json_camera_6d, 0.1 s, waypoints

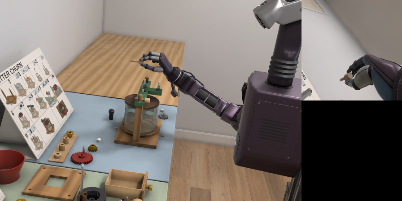R -28 -148 1473, -99 -10 9, 3 -80 -60, 10, tips 13 27 104, 20 50 105, 5 49 105, -8 35 48, -18 34 44. Base. Camera 710, 10 -92 -38
{"arm": {"position": [-0.028, -0.148, 1.473], "rotation": [-0.128, 0.595, -0.793, 0.029, -0.797, -0.603], "gripper": 0.010, "thumb": [0.013, 0.027, 0.104], "index": [0.020, 0.050, 0.105], "middle": [0.005, 0.049, 0.105], "ring": [-0.008, 0.035, 0.048], "little": [-0.018, 0.034, 0.044]}, "base": [0.000, 0.000, 0.000]}

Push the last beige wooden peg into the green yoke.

{"arm": {"position": [0.024, -0.111, 1.513], "rotation": [-0.134, 0.591, -0.795, 0.061, -0.796, -0.602], "gripper": 0.000, "thumb": [0.014, 0.040, 0.100], "index": [0.018, 0.042, 0.103], "middle": [0.005, 0.043, 0.103], "ring": [-0.008, 0.035, 0.048], "little": [-0.017, 0.034, 0.044]}, "base": [0.000, 0.000, 0.000]}
